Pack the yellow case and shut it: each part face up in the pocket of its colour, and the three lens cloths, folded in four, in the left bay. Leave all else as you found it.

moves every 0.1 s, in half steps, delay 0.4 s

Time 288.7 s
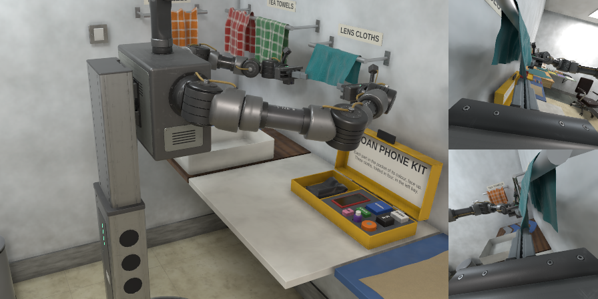C523 R597616667460505591592506540002e579613554 L576619708559494420419494441002e468613759

R466492479485500531500 L467488481484506532500e479486509
R466490479485500531500 L467488481487506532500e479484509
R465492480485498531500 L467488481487506532500e482486508
R466494479484498532500 L466492479487508532500e480492507
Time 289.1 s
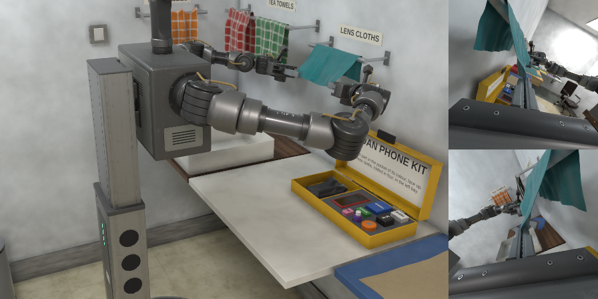C523 R589615663458506591588526539002e578616546 L568617704555499417419474447002e462610762

R468494480485500531500 L468492480487506532500e483492506
R466498479485500531500 L466494479484504532500e485496506
R467498477485500531500 L466496479484502532500
R467500477482502531500 L467498477487502532500
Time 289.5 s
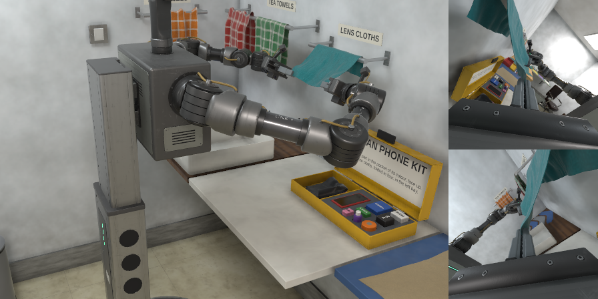C523 R582613658457506590580548535002e576619541 L561615700552502414426451454002e458607764

R467502477482502531500 L467500477487502532500
R468504475482502531500 L469502478487500532500
R468504475483502530500 L468504475486500533500
R468506475483502530500 L468502475486500533500
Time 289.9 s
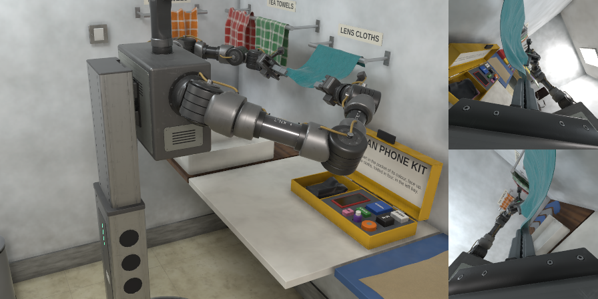C523 R575613654456507589567568528002e575622536 L555614696549504413438431462002e454606765

R468504475482502531500 L466502474486498533500
R468506475482502531500 L467504477489498533500
R468506475483502530500 L468506475487500532500
R471508474485502531500 L473506475487500532500
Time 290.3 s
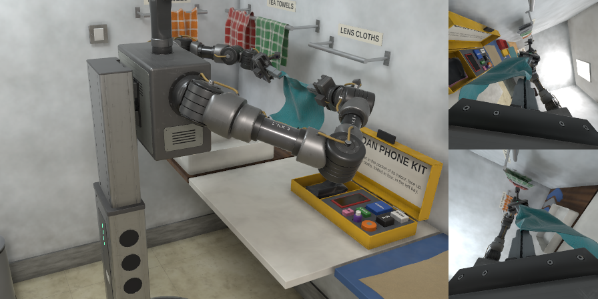C523 R569614649456508589551584517002e572624530 L548614691547507412456415470002e450607766

R475510472483502530500 L475510472487500532500
R472518464484502525500 L472516464491498529500
R469528453485502519500 L468526455493498524500
R470534447487502515500 L469534448497498521500
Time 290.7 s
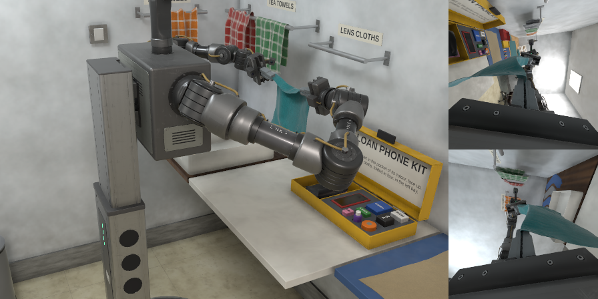C523 R562615644456510589532595506002e570627525 L542615686546509412477405478002e446607767

R473538446485502514500 L473538446497498521500e514508496
R476540445485502514500 L476540445497496521500e516508495
R478540446485502514500 L476540445498496520500
R478540446485502514500 L475540447498496520500
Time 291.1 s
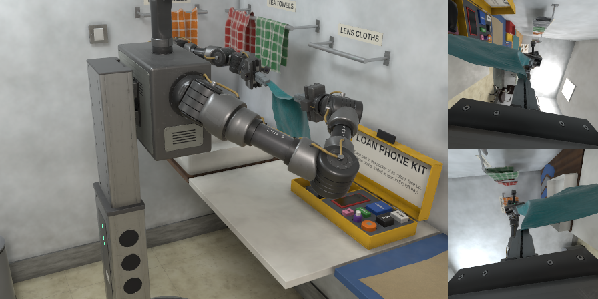C523 R557619636456512589516599494002e566628517 L536619678545512412496401484002e445608767

R476542445485502514500 L475542447498498520500
R475542447487502511500 L477544448497498517500
R477546451489502508500 L478546449499498513500
R479548452491500504500 L478548453504498509500
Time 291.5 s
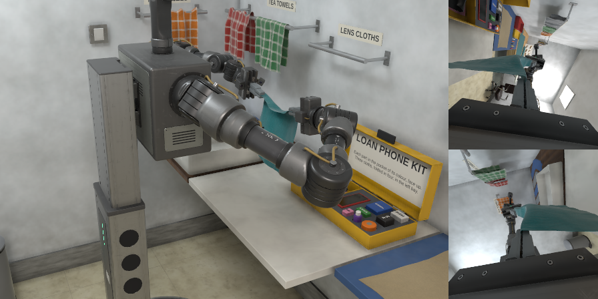C523 R552627625456517588505599484002e559627505 L531627667545517413511402486002e447611766

R480552454491500500500 L479550456506500506500
R480552454493500496500 L479552456507500504500
R479554456493500496500 L479554456507500504500e530530483
R479554456493500496500 L478554458507500504500
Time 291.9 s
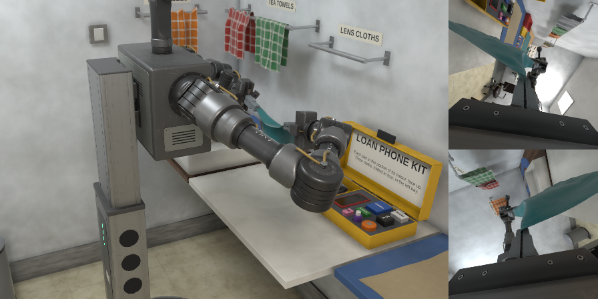C523 R547637614456521587498597475002e552625494 L526637656544522413522403487002e452616764

R481552457493500496500 L480552459507500504500
R486542464494500499500 L485540466505500503500
R489528475494498499500 L488528477503500502500
R493514487 L492516489
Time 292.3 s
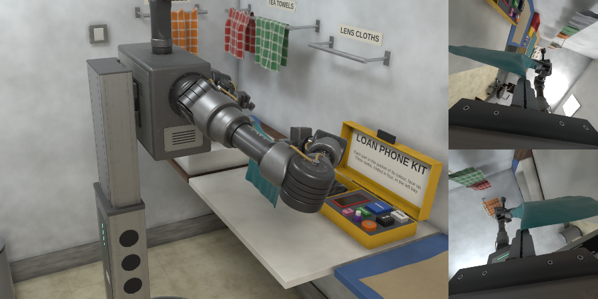C523 R543647605457526586499596471002e545621487 L522647647544527414525405483002e458623761

R497506496498500499500 L497506496502500501500
hold
hold
R500498500
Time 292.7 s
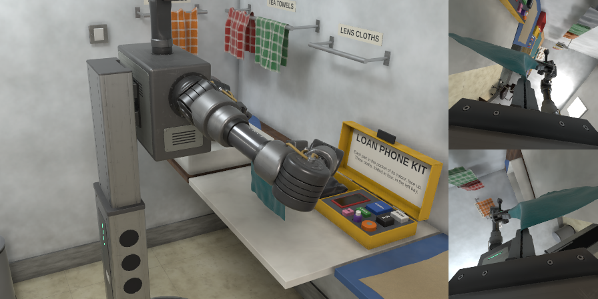C523 R540655598457530585501594467002e541617482 L519655641543530415526406480002e462629757

hold
hold
hold
hold
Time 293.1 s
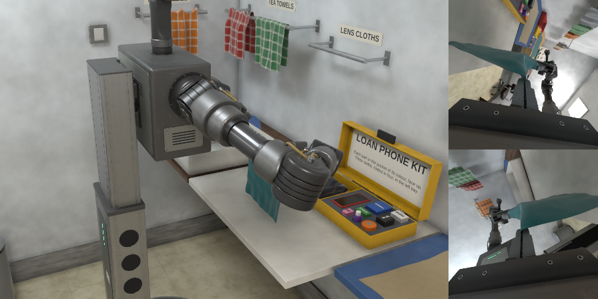C523 R540655598457531585501594467002e540617482 L519655640543531415526406479002e463629757

hold
hold
hold
hold
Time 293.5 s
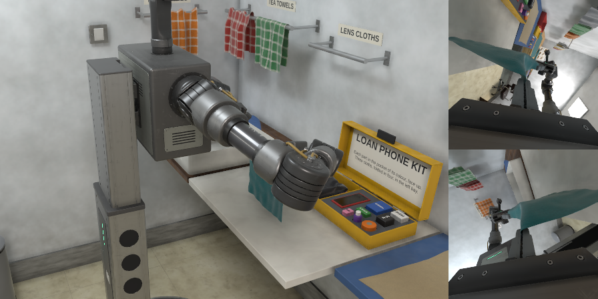C523 R540655598457531585501594467002e540617482 L519655640543531415526406479002e463629757

hold
hold
hold
hold
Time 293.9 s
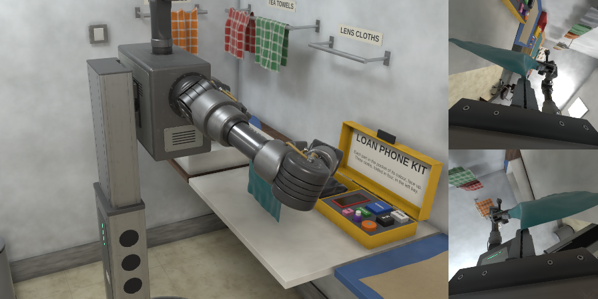C523 R540655598457531585501594467002e540617482 L519655640543531415526406479002e463629757

hold
hold
hold
hold
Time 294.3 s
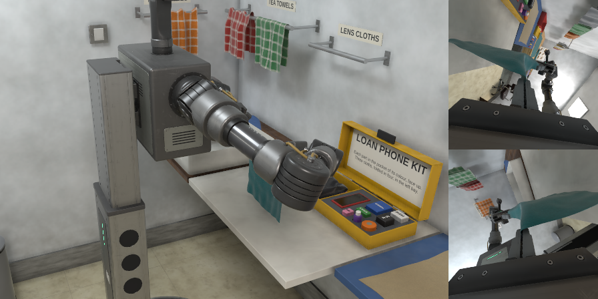C523 R540655598457531585501594467002e540617482 L519655640543531415526406479002e463629757

hold
hold
hold
R501512498 L499512502502500501500
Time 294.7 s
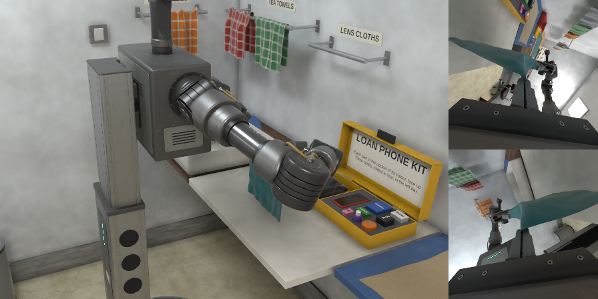C523 R540655598457531585501594467002e540617482 L519655640543531415526406479002e463629757

R502526497498500499500 L498526503503500502500
R506542497495500497500 L501542507505500503500
R513548501494500494500 L508548511506500501500
R526544508495498493500 L521546516507502499500
R538538514495498493500 L534538521509502500500
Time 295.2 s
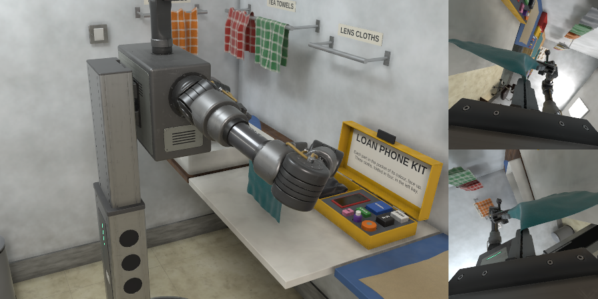C523 R540657598457531585501594466002e540617482 L519657641543532415527406478002e463630757

R543536517495498493500 L540534523509502500500e518488496
R542538519493500492500 L540536523509502500500
R539538517493500492500 L537540521512502500500
R538540519493498492500 L537540521511500501500
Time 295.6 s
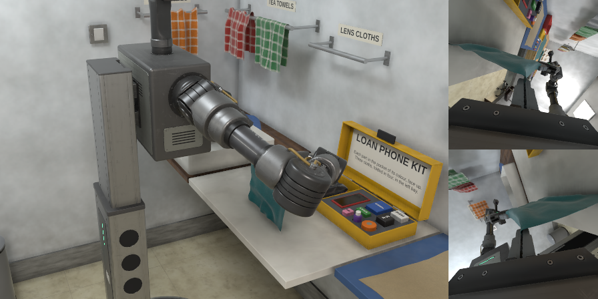C523 R544665598457535584505593464002e542622485 L521666643542535416527407474002e461633756

R538540519492498493500 L535540520511500501500
R538540519491498492500 L537540521511500501500
R538540519492500491500 L537542521511502501500
R536540518492500491500 L537540521511502501500
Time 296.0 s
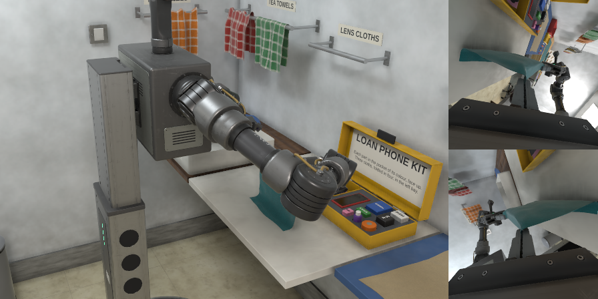C523 R552673602459540582510591460002e547628491 L529673647541541418526409467002e465632755

R537540516492498493500e525510537 L535540520511502501500
R537538516492498493500 L535538520511502501500
R529532514494500494500 L528532516509500500500
R520522509494500494500 L521522512506500501500
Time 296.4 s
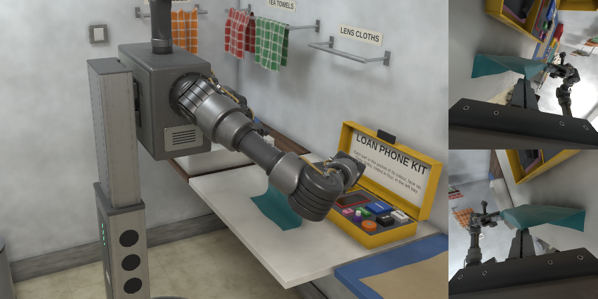C523 R560682606460547579516588456002e552633499 L537682651540547421527412461002e469632753

R510510503 L508510507504500500500
hold
L497500501
hold
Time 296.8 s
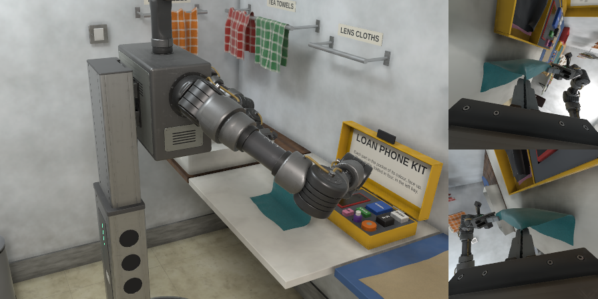C523 R566689609461552576520586452002e556636506 L544689655539552424527415456002e474632750

R501500498
hold
R496502495 L495502497502500501500
R487508490497500498500 L486508492503500502500
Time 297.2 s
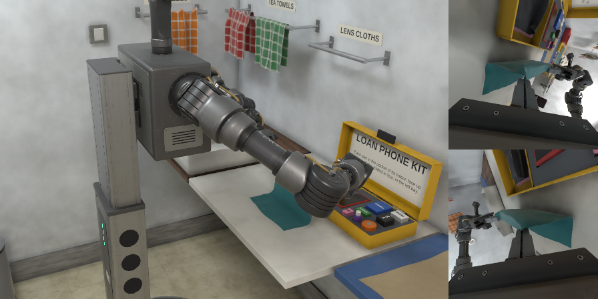C523 R567690610461553576521585451002e557636508 L544690655539553424527415455002e475632749

R478516483493500496500 L477516485507500504500e506498497
R467522477491500495500 L468522480510500506500
R465526473490500494500 L464526478510500506500
R463530472488500493500 L461530476512500507500
R466534474488500493500 L464534478513500505500
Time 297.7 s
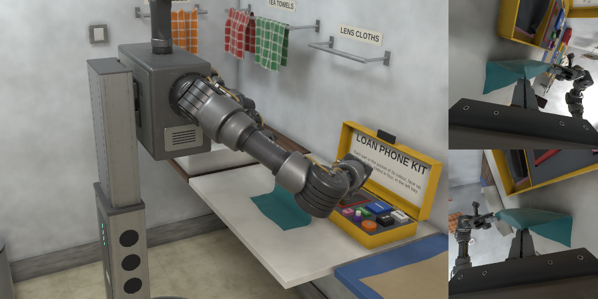C523 R566691609462553575521585451002e557636507 L544690654538554425528416454002e475633749

R470538476488500493500 L468538480513502505500
R472542480488498493500 L471542482513502505500
R474544481486498492500 L472544484515502506500
R476544482487498490500 L474546485515502506500
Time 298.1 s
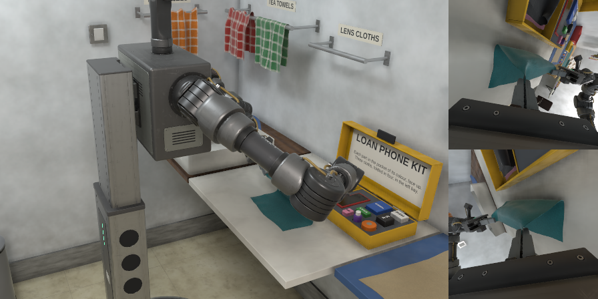C523 R559696605464560572524580445002e554636503 L537696650536560429531420448002e476634748

R476546482489498491500 L476546486514502503500
R479542484491498492500 L479542488512502502500e515514481
R485534489491500495500 L483534493510500503500
R492520493493500496500 L492520498507500504500
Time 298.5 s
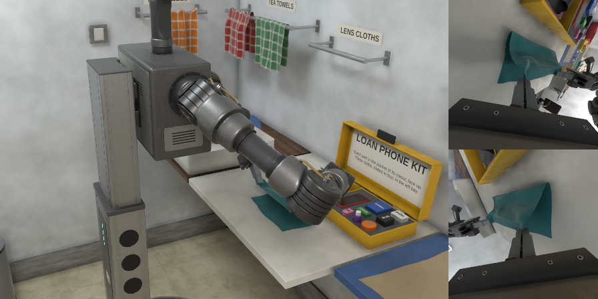C523 R553704600466567566529574439002e552637501 L531704645533567434533426441002e479638744

L496510500503500502500
hold
L498500503
hold
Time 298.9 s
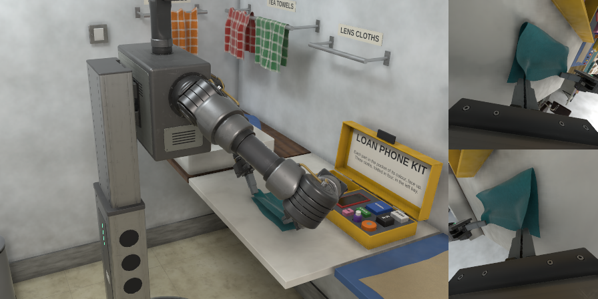C523 R549712598469573561533568435002e550640501 L527712643531573439533432435002e482641740

R501500498500500500514 L501498503500500500514
L501500503
hold
hold
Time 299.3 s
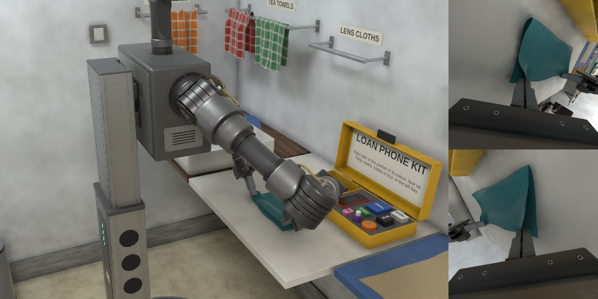C523 R548714597469574560533567434002e550640501 L526713642531574440534433434002e482641739

hold
hold
hold
hold
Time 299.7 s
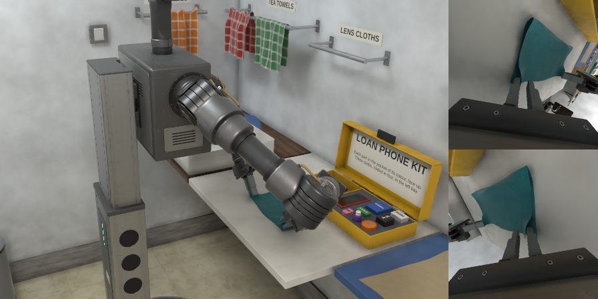C523 R549714597469574560533567434016e550640501 L526714643530574440534433434016e482642740

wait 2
R501498498 L499498502
R507496488502500501500 L493496512
R514490476 L487490527498500499500
R520480461 L479480541
R523470455 L475470548498500499500
R521466463497500498500 L475462548
R514466480491500495500 L481458547
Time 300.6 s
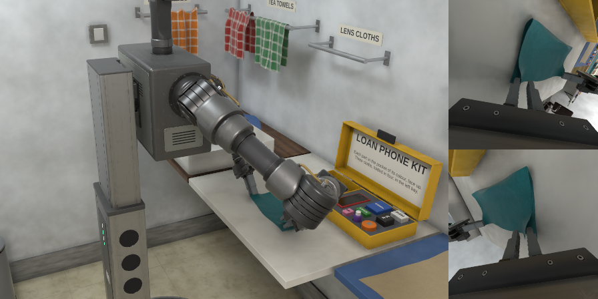C523 R549713596469574560533568434016e550639501 L526713644531574440534433434016e481641740

R506466501486500492500 L486454545
R500468516484500491500 L491450545502500501500e480446532
R497470526482500492500 L491448545503500502500
R498472529480500491500 L492448543503500502500
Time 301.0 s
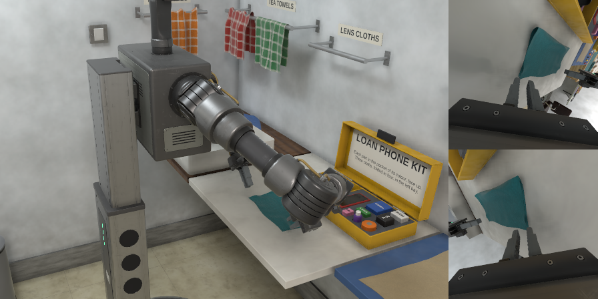C523 R553708588470574560533567434016e549633495 L521708652531573439533432435016e474636748

R498470529480500491500 L493450542
R496470528480498491500 L493448542502500501500
R496470528481498489500 L492448543503500502500
R497472530479500488500e550482570 L492446543
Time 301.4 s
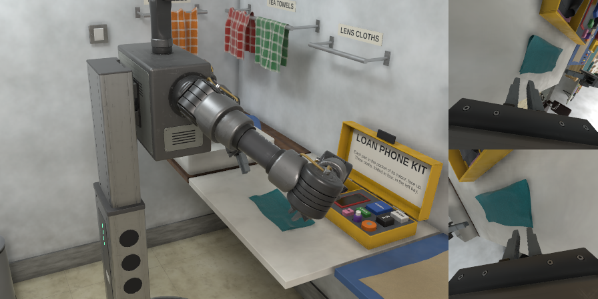C523 R554702590474582552537558427016e552631498 L519698662531574440534433434016e469626755

R495478534478500490500e557472582 L494450543503500502500
R491484541478500490500e558468597 L496450544503500502500
R486494549478500490500e554470615 L498454545503500502500
R484500557477500487500e553462631 L499454543503502502500
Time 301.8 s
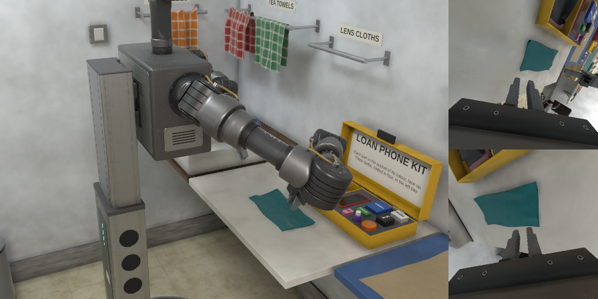C523 R553696596480590540541545420016e560631509 L517687670530576442534434433016e463616761

R483506559476500489500e544458642 L500456541505502503500
R481506558476500489500e533452645 L500456541505500503500
R481504558476500489500e521444650 L500456541505500503500
R482504556479500488500e507440646 L499460538
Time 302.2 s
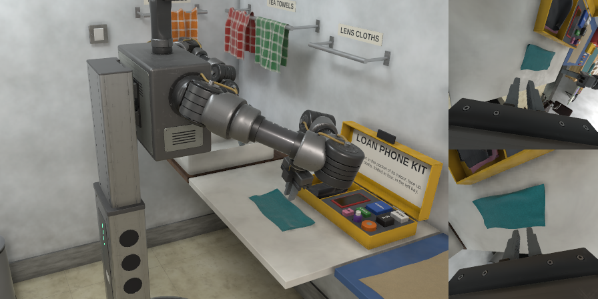C523 R552692604487596526543529415016e572625528 L516677679529577444535436431016e457606764

R485502547484500491500e498444618 L500466532503500502500
R489502533488500493500e493458586 L501476523
Re493480544
R498502503 L502496501
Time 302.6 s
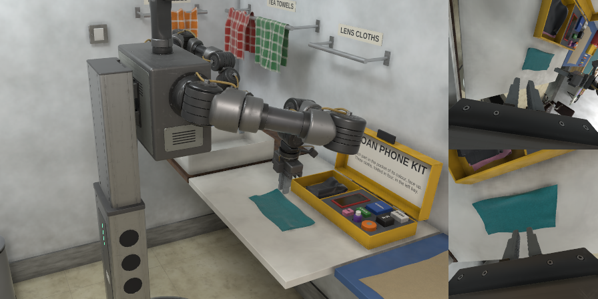C523 R548693616495599510545511411016e579615557 L516668688528580446536439429016e451599766

hold
hold
R500498500
hold
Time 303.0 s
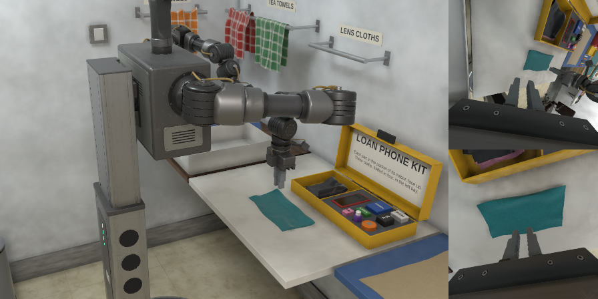C523 R546694624500600501545500411016e578607576 L516663693527581447537441428016e449594766

hold
hold
R502498501
hold
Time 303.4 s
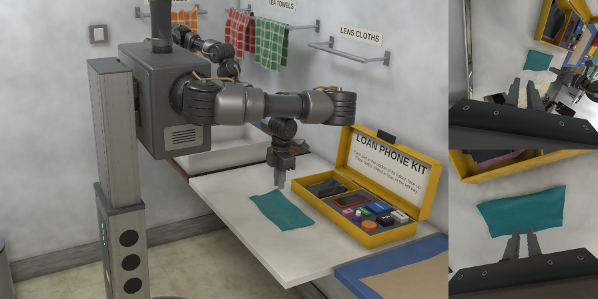C523 R546694623500600501545501411016e578607576 L516663693527581447537441428016e449594767

hold
R498500499
hold
R501506498499500502540
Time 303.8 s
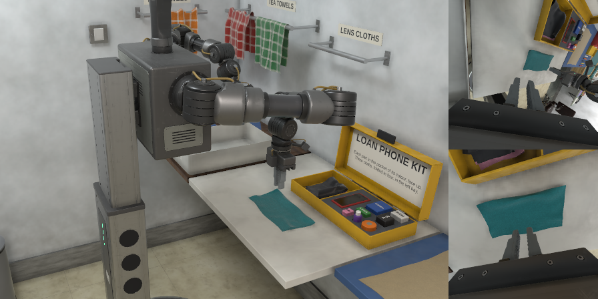C523 R546694623500600501545501411016e578607576 L516663693527581447537441428016e449594767

R502516501499500502540e500498504
R502528501500502500540e498496512
R503538502500502500540e498498512
R505542503500502500530e497510510
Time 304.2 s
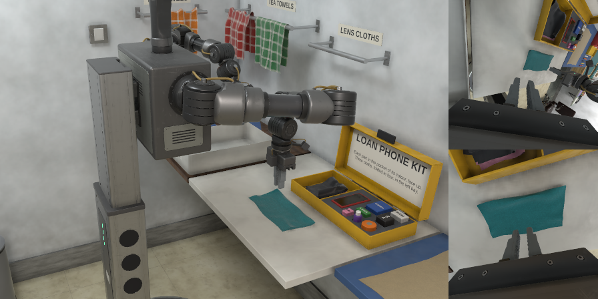C523 R546694624500600501545501411016e578607576 L516663693527581447537441428016e449594766

R505544503
R504546500500502500500
R504546500
R502548501501502498500
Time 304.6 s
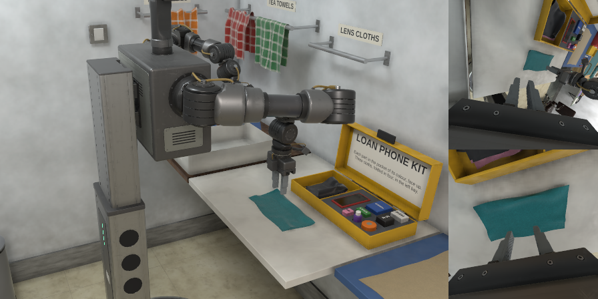C523 R546699624500600500544501410049e578607577 L516663693527581447537441428016e449595766

R500546500
R500540500
R500530500
R500520500500500500500
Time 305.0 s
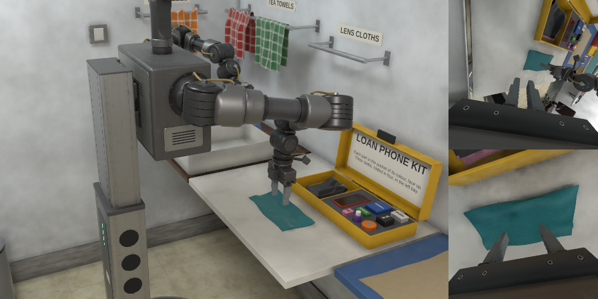C523 R547708624499600500543500410064e577613578 L516663693527581447537441428016e449595766

hold
hold
hold
R500502500500500500490
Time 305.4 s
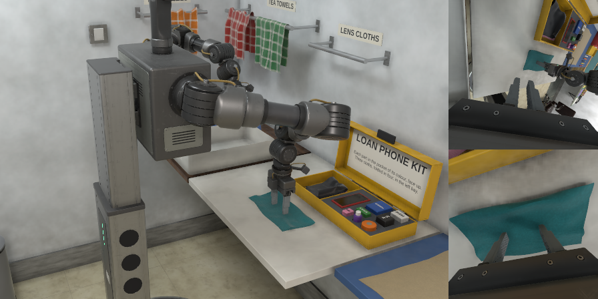C523 R548717624500600501543500410064e575619578 L516663693527581447537441428016e449595766

R500502500500500500490
R500502500502500501490
R500502500502500501490
R500502500500500500490
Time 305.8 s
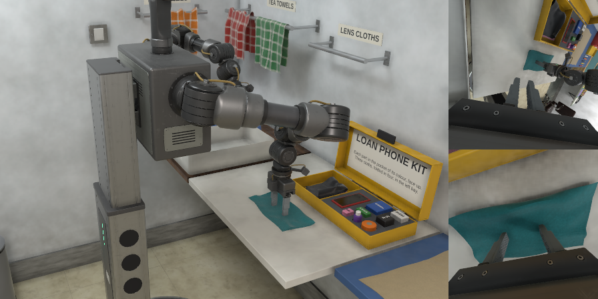C523 R548717624500600500543500410064e575620578 L516663693527581447537441428016e449595766

R500502500500500500490
R500502500500500500490
R500502500502500501490
R500502500502500501490
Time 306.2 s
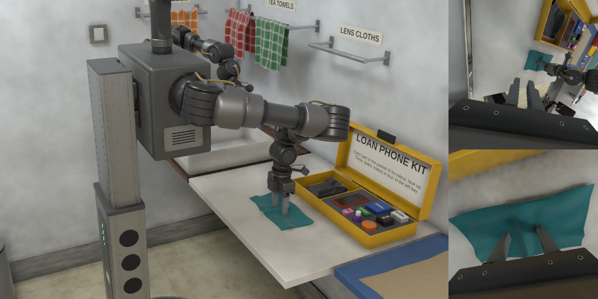C523 R548717624500600501543500410047e575620578 L516663693527581447537441428016e449595767

R498502499500502500490
R498502499500500500490
R500502500500500500490
R500502500500500500490
